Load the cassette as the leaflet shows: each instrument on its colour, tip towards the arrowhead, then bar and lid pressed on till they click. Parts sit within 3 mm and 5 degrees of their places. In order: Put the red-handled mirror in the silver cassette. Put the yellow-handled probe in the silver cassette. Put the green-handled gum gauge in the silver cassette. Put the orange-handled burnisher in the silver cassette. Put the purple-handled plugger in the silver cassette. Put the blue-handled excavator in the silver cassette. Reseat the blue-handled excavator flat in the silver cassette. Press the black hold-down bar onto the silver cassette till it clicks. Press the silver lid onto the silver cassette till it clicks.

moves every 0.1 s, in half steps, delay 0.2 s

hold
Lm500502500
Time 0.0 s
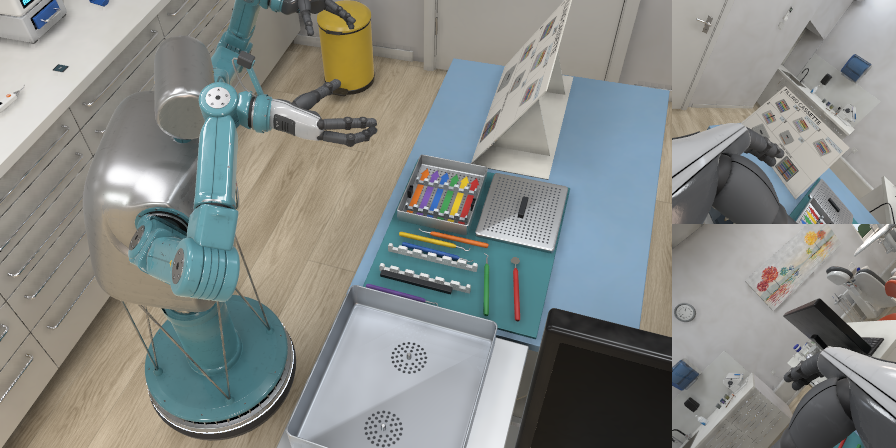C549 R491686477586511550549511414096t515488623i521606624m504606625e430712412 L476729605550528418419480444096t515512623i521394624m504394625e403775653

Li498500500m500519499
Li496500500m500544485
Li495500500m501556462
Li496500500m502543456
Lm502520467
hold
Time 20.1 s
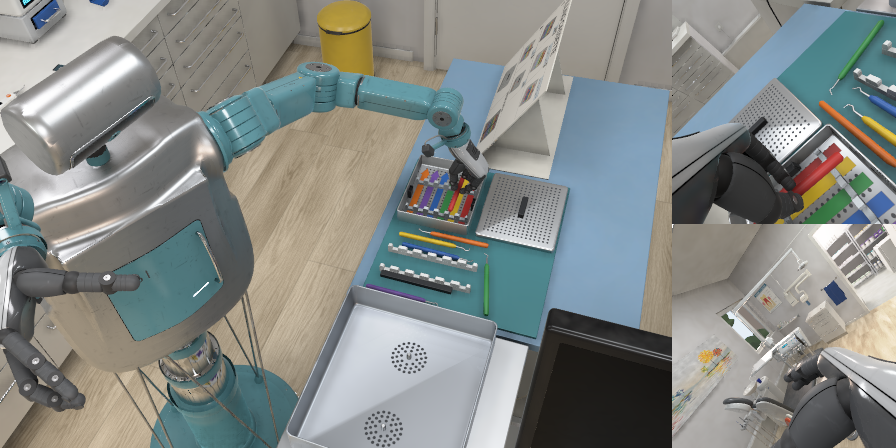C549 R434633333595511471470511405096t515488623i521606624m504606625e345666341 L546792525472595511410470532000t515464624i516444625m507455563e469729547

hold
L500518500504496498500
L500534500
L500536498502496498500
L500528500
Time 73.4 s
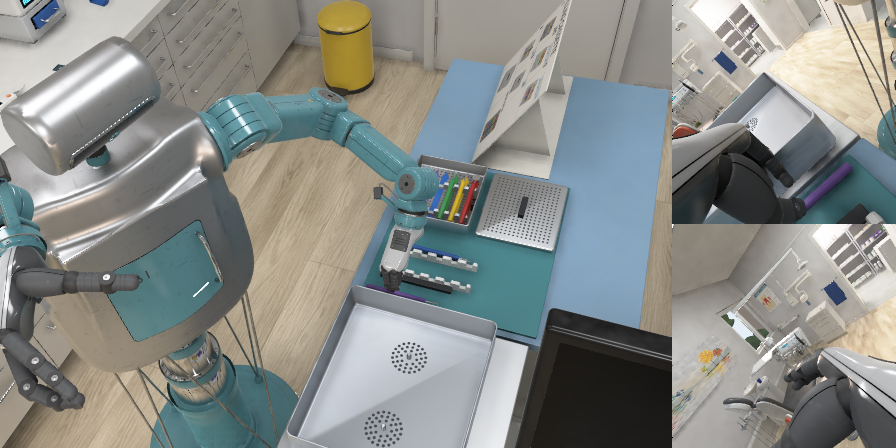C549 R434633333595510471470511405096t515488623i521606624m504606625e345666341 L506796463499600497536504593006t515468624i516438625m507456575e471741538

L500522500t500501500i500500501m499500500
L500514500t500499500i500501500
L500508500t500503501i500497501
Lm500500501
hold
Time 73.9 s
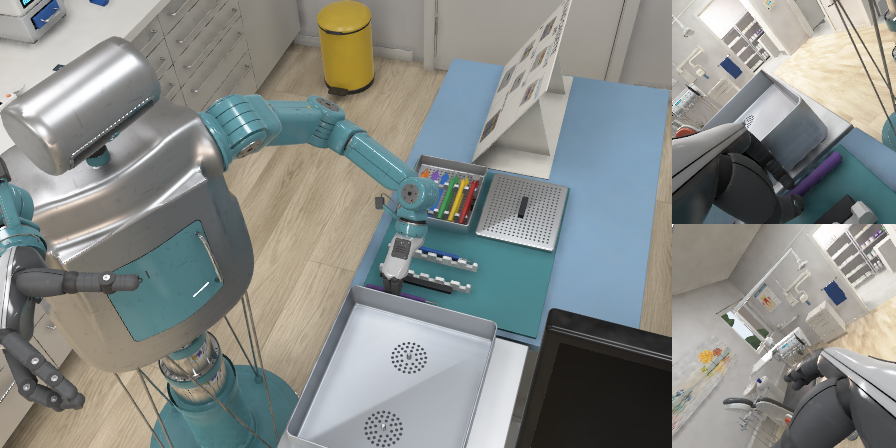C549 R434633333595510471470511405096t515488623i521606624m504606625e345666341 L506803463497600493536507593003t515466624i516441625m506456573e469745536

Lt500497500i500504500
hold
Li500505500
Lt500499500i500501500
Lt500497499i501504498m500500499
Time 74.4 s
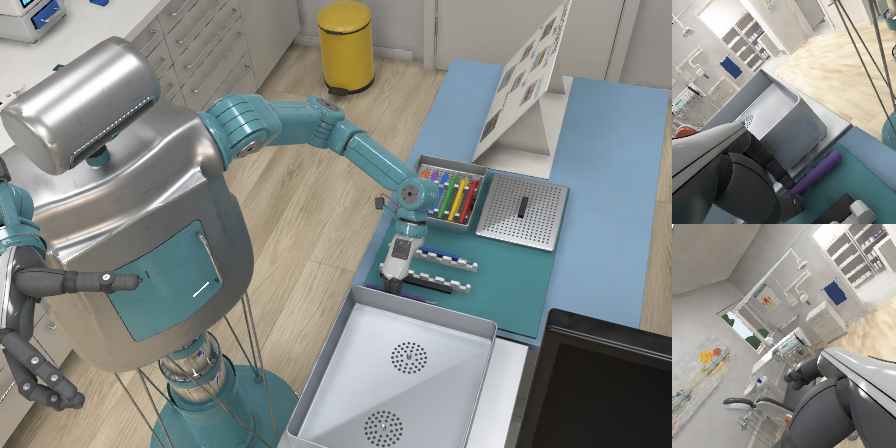C549 R434633333595510471470511405096t515488623i521606624m504606625e345666341 L506804463497600493536507593001t515465624i516442626m506456574e469745536

Lt500493498i501507497m500500497
Lt501490497i502510497
Lt500494498i500504499m500500497
L500500498m500500497
L500496500m500500497
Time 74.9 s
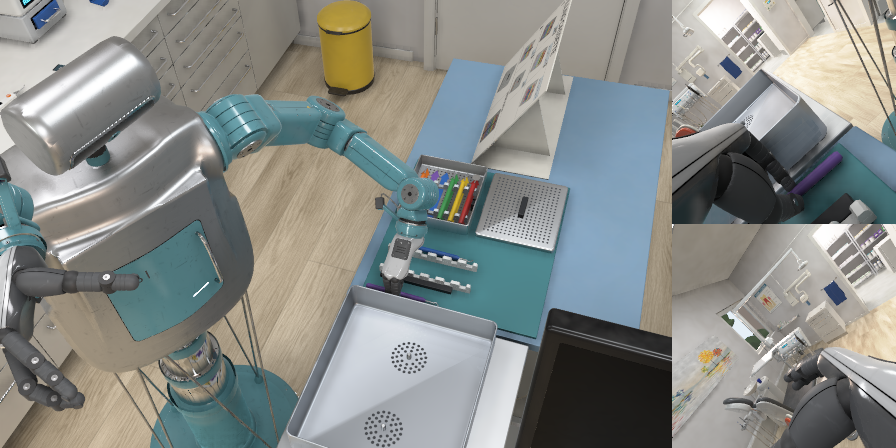C549 R434633333595510471470511405096t515488623i521606624m504606625e345666341 L506804463497600493536507593000t515464624i516444625m506456572e469745536

L500486500m500500497
L500474500
L500460500t501495499i501505498m500500498
L500448500
L500456500
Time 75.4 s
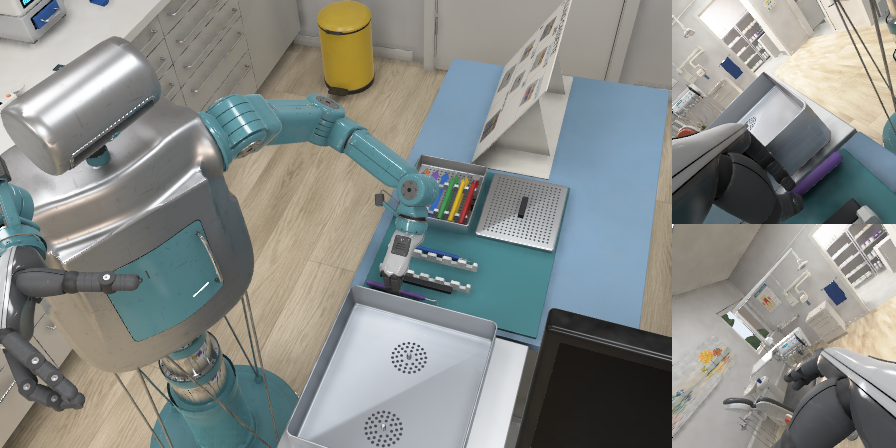C549 R434633333595510471470511405096t515488623i521606624m504606625e345666341 L506800463497600493536507593000t515464624i516444625m506456568e469744537

L500478500
hold
hold
hold
L505480516500490490500
L508460534501476480500
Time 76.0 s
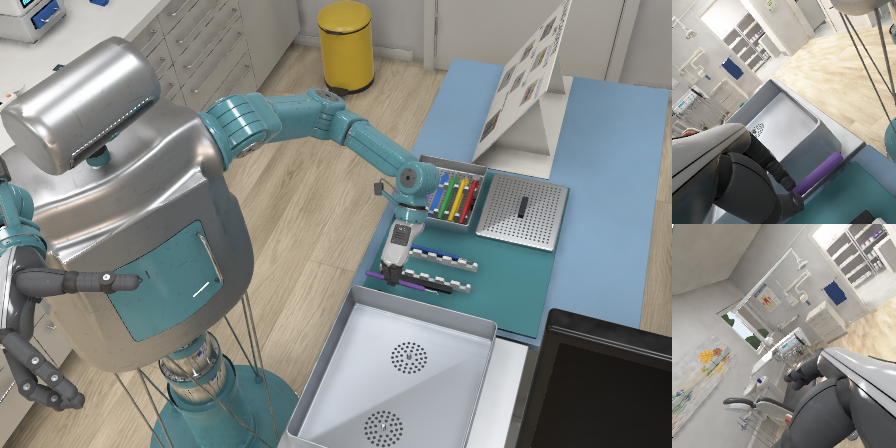C549 R434633333595510471470511405096t515488623i521606624m504606625e345666341 L506792463497600493536507593000t515464624i516444625m506456567e470741539

L511460554503464476500
L517470567503454474500
L526478583499442476500
L529484595497436482500
L531488601496434490500
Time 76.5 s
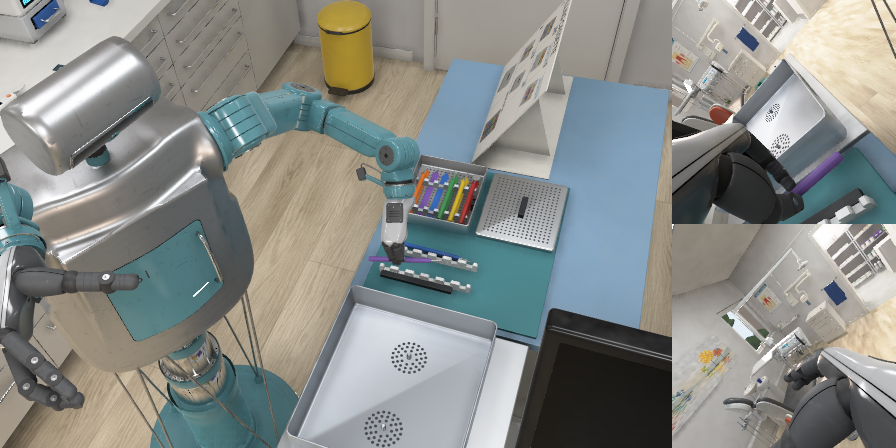C549 R434633333595510471470511405096t515488623i521606624m504606625e345666341 L509785474515599496512502599000t515464624i516444625m506456567e455741546

L533494600494434496500
L533500600494432496500
L533504600494432496500
L533508596492436498500
L533512591492440502500
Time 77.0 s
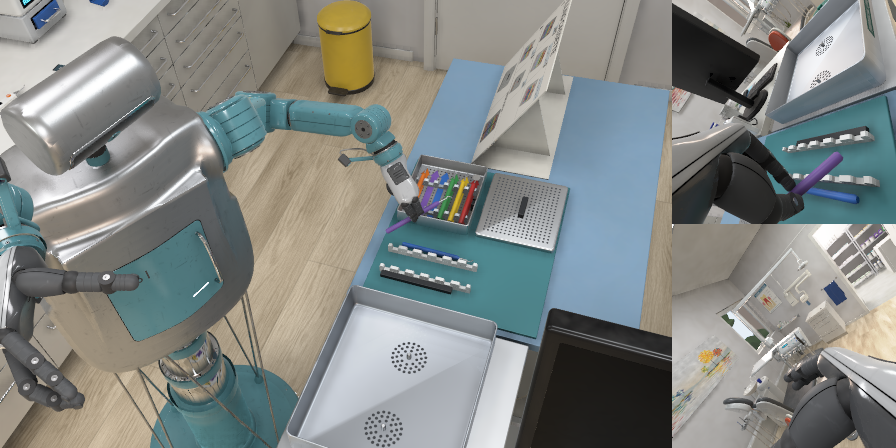C549 R434633333595510471470511405096t515488623i521606624m504606625e345666341 L518782501524597505453508588000t515464624i516444625m506456567e431744547

L530514577495448512500
L527514559495458522500
L522514545497466524500
L518514537497472524500
L513514529499478524500
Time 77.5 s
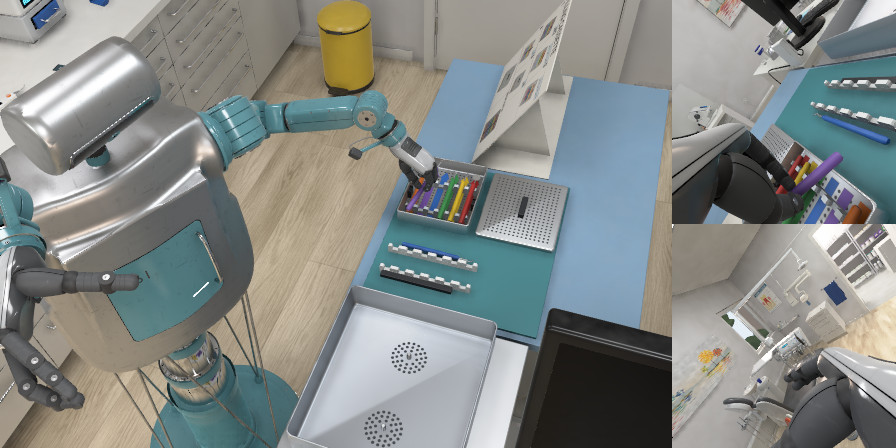C549 R434633333595510471470511405096t515488623i521606624m504606625e345666341 L525785523512599509415506552000t515464624i516444625m506456567e430747544

L513516523499484524500
L511522519499486522500
L509526516499488518500
L504518508500494510500
hold
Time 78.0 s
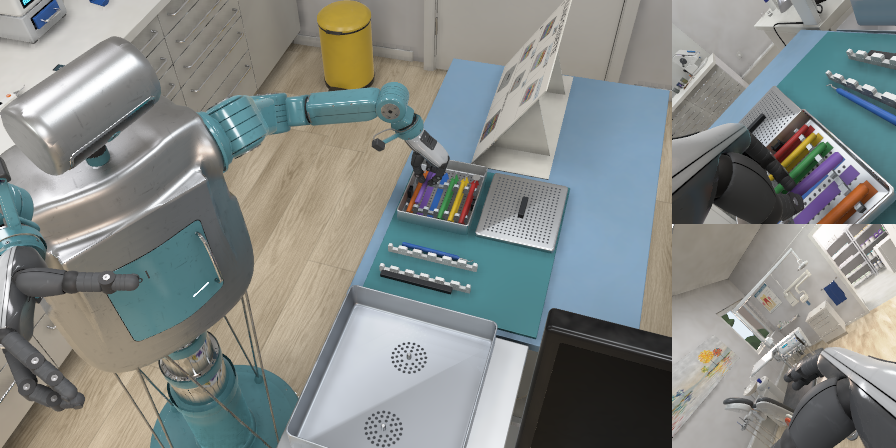C549 R434633333595510471470511405096t515488623i521606624m504606625e345666341 L528790531489599507407487535000t515464624i516444625m506456567e441745546

hold
hold
L498518500
L498534500t501494498i500504499
L498534500
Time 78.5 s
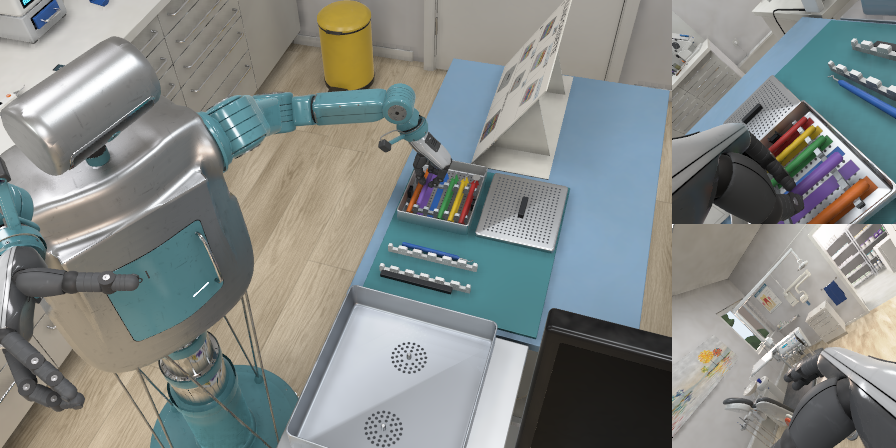C549 R434633333595510471470511405096t515488623i521606624m504606625e345666341 L528792532484598507407483532000t515464624i516444625m506456567e444744546

L500528500
L500520498
L500512500t501496499i501504499
L500506500t500499500i500501500
Lt500501500i500499500
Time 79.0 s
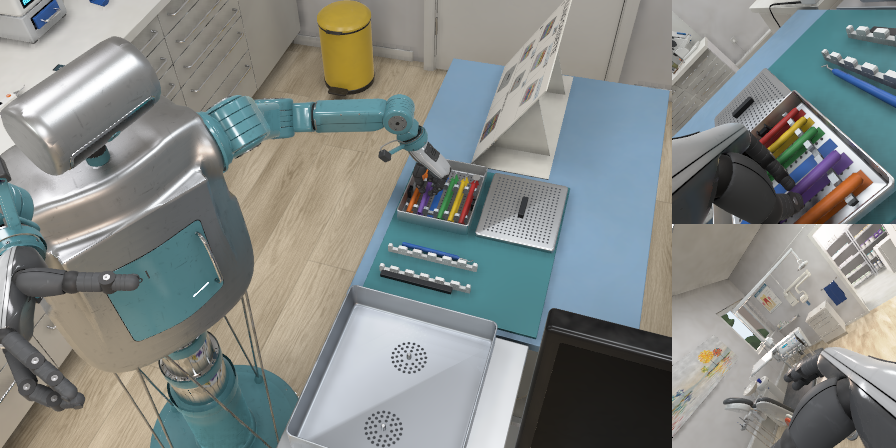C549 R434633333595510471470511405096t515488623i521606624m504606625e345666341 L528799532484598507407483532000t516463624i516443625m506456567e443747544

Lt500501500i500499500
Lt500502500i500498500
hold
Li499497500m500500501
Lt500501500m500501503
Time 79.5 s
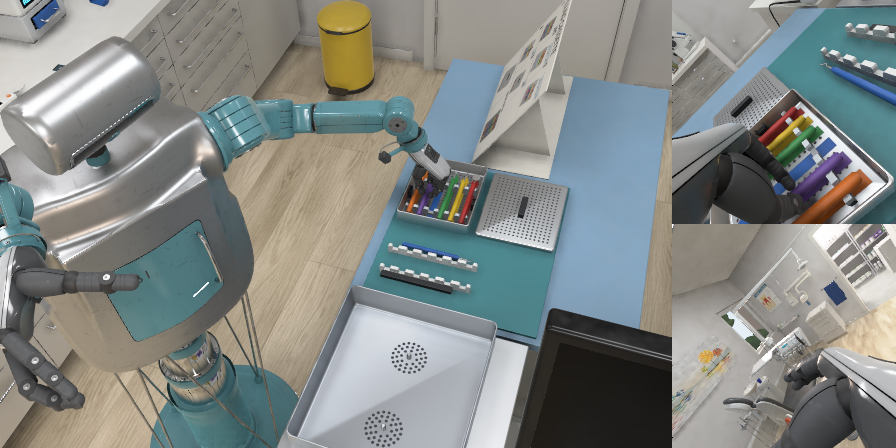C549 R434633333595510471470511405096t515488623i521606624m504606625e345666341 L528800532484598507407483532001t515465624i516442626m506456567e443747544

L500500500500500502500t500501500m500500505
L502502500503502512500m500500505
L506506500507504522500m500501503
L506506498509504528500m500500502
L506504498507502528500t500501501m500500502
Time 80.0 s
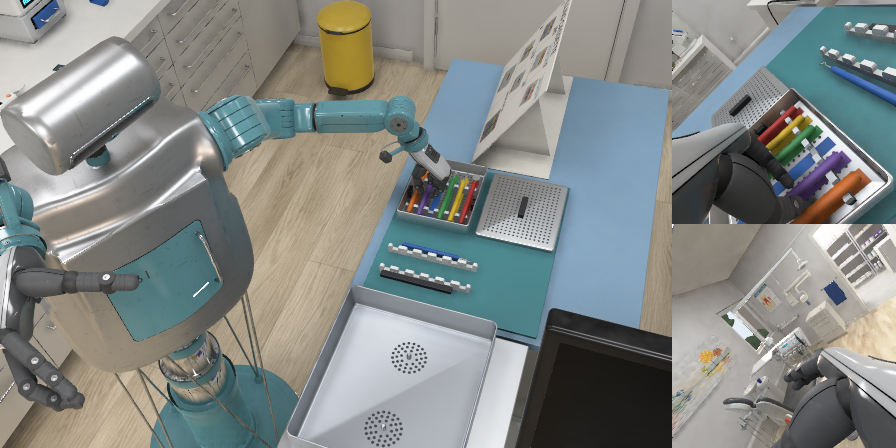C549 R434633333595510471470511405096t515488623i521606624m504606625e345666341 L528800532481598508408479532004t515467624i515439626m506456571e445746544

L504502498505500516500
L500500500
hold
L500500500500500500500t500496500i500503500
Lt500493500i501506500
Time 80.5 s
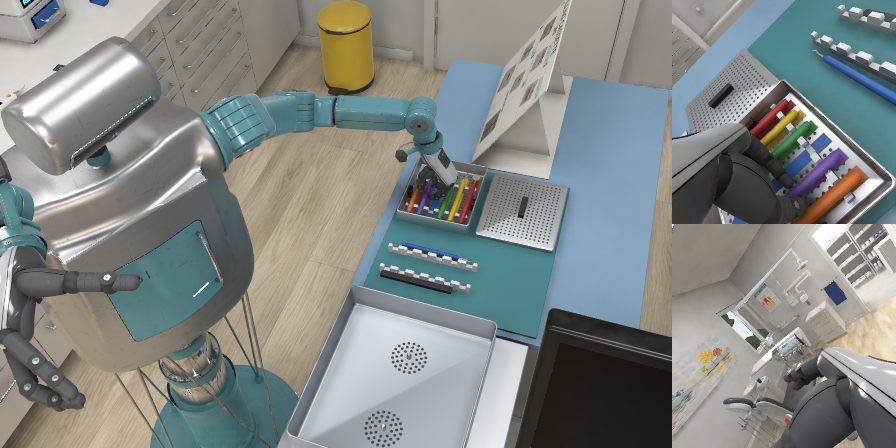C549 R434633333595510471470511405096t515488623i521606624m504606625e345666341 L529801532464592513413462532005t515468625i515439626m506457574e455743545

hold
Lt500499500i501506500
Lt501495498i501504498m500500499
Lt501491497i501508497m500500497
L500500500t501486495i501510495
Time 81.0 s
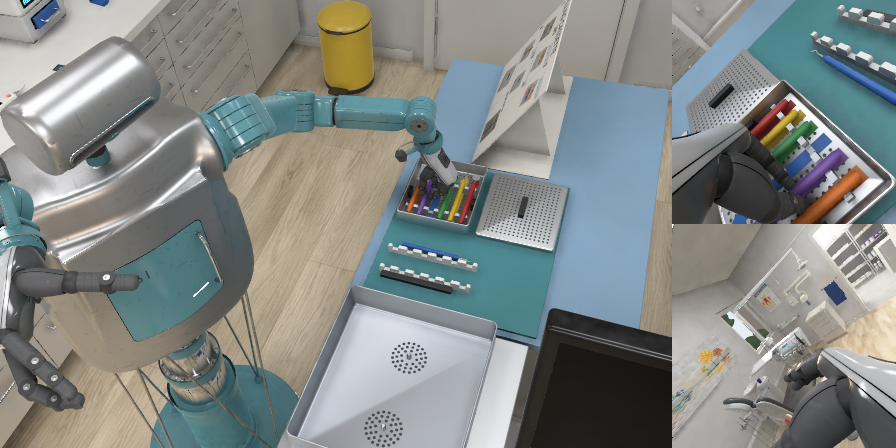C549 R434633333595510471470511405096t515488623i521606624m504606625e345666341 L529801532464592514413462532000t515465626i516442626m506457574e455742545

L500496500m500500497
L500490500i502511496m500500497
L500480500m500500497
L500474500500500498500m500500497
L498478502495500488500
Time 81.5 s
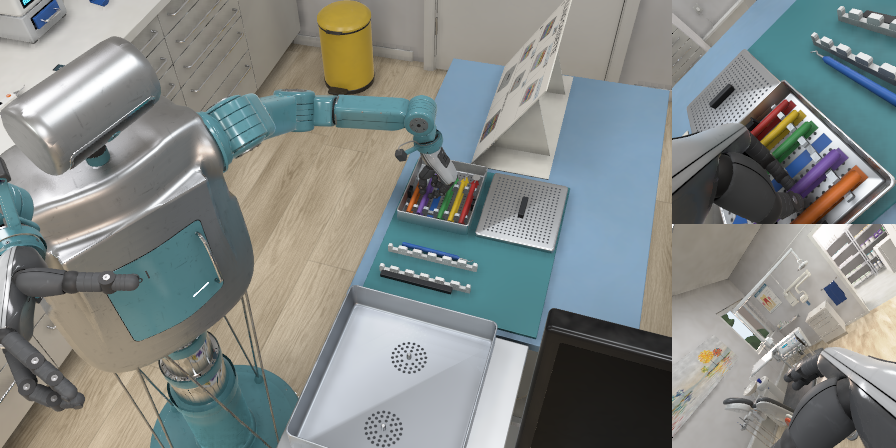C549 R434633333595510471470511405096t515488623i521606624m504606625e345666341 L529800532464592513413462532000t515463624i516443625m506456571e455742545

L494482502489500475500m500500497
L492484502486500469500
L492484502488500467500
L494486502488500467500m500500497
L494488502489500471500
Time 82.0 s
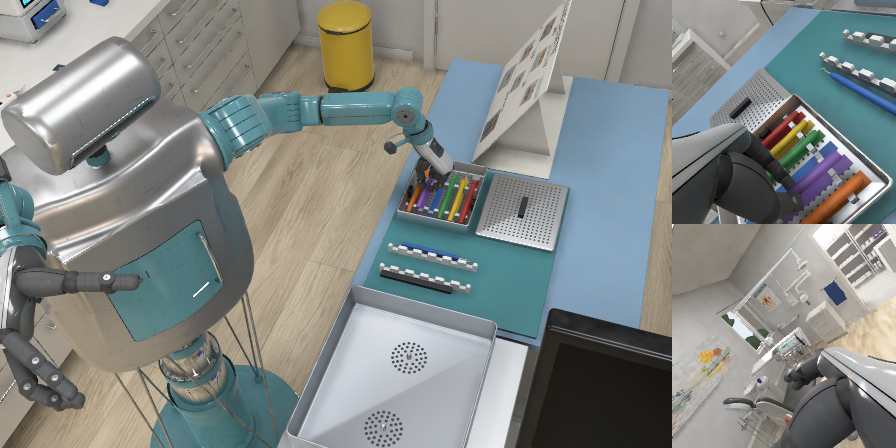C549 R434633333595510471470511405096t515488623i521606624m504606625e345666341 L528795532479598507409478534000t515463624i516443626m506456567e446745546

L496492502493500482500
Lm500499498
hold
hold
L500506500502498506500
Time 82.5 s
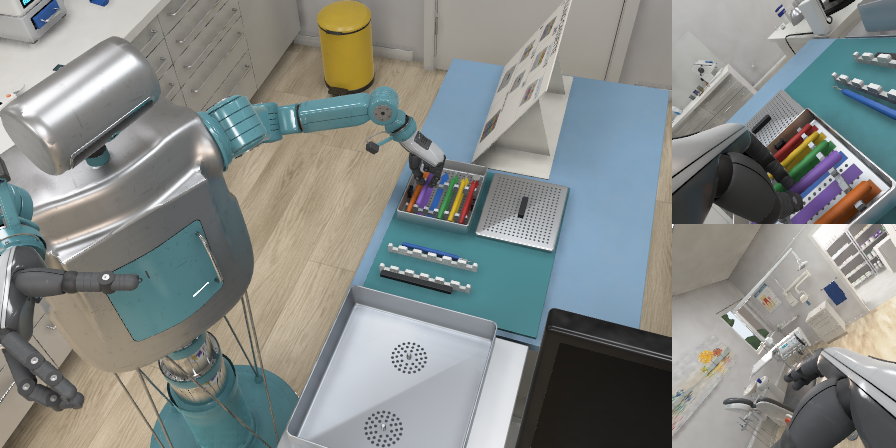C549 R434633333595510471470511405096t515488623i521606624m504606625e345666341 L528792532500600500406500535000t515463624i516443626m507456564e435749543

L500512500507494512500
L502518500
L502522500502498504500
L500524500
L498522500
